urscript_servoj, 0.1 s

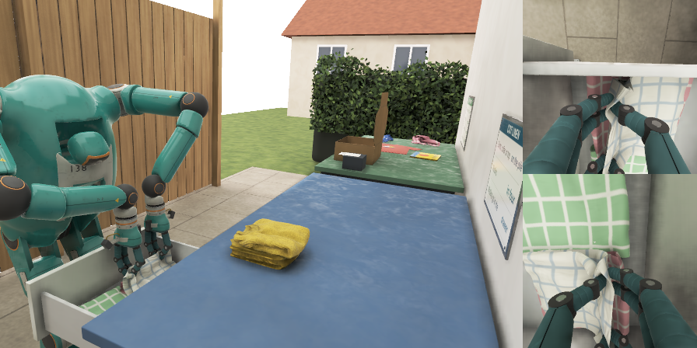R joints 65 33 -83 105 57 -79 -90, 336 -46 720, 2 0 -100, -100 2 -2, 0, tips 0 -11 145, 12 4 147, -12 5 147. L joints 101 27 -127 107 -109 40 107, 342 73 721, 4 1 -100, 100 -4 4, 0, tips 0 9 145, 12 -3 147, -12 -3 146. Torso joints 478. Base. Camera 1076 -741 1290, -41 88 -26, 90 43 4
servoj([1.1364, 0.5732, -1.4454, 1.8379, 0.9911, -1.3710, -1.5721]) # right
rq_move(255) # right
set_thumb([0.000, -0.011, 0.145]) # right
set_index([0.012, 0.004, 0.147]) # right
set_middle([-0.012, 0.005, 0.147]) # right
servoj([1.7677, 0.4669, -2.2089, 1.8728, -1.9063, 0.6931, 1.8752]) # left
rq_move(255) # left
set_thumb([0.000, 0.009, 0.145]) # left
set_index([0.012, -0.003, 0.147]) # left
set_middle([-0.012, -0.003, 0.146]) # left
set_torso([0.478])
set_base([0.000, 0.000, 0.0000])

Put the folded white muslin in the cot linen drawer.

servoj([1.1283, 0.5640, -1.4516, 1.8169, 0.9997, -1.3680, -1.5836]) # right
set_thumb([0.000, 0.014, 0.132]) # right
set_index([0.012, -0.015, 0.137]) # right
set_middle([-0.012, -0.016, 0.136]) # right
servoj([1.7500, 0.4611, -2.2115, 1.8581, -1.8931, 0.6856, 1.8564]) # left
set_thumb([0.000, -0.015, 0.132]) # left
set_index([0.012, 0.018, 0.136]) # left
set_middle([-0.012, 0.014, 0.136]) # left
